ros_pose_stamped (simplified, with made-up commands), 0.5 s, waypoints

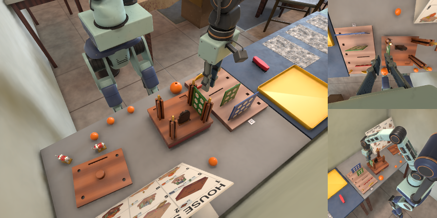R 521 132 179, 0 0 -100, 19 -98 0, 18. Base. Camera 804 -210 629, -50 29 -81, 54 84 -4
pose: {position: {x: 0.5211, y: 0.1322, z: 0.1792}, orientation: {x: 0.995, y: 0.096, z: 0.002, w: 0.001}}
gripper: {position: 0.0180}
base: {forward: 0.0000, left: 0.0000, turn_left: 0.000}

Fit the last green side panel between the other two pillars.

pose: {position: {x: 0.5292, y: 0.1995, z: 0.1591}, orientation: {x: 0.898, y: 0.440, z: 0.000, w: 0.002}}
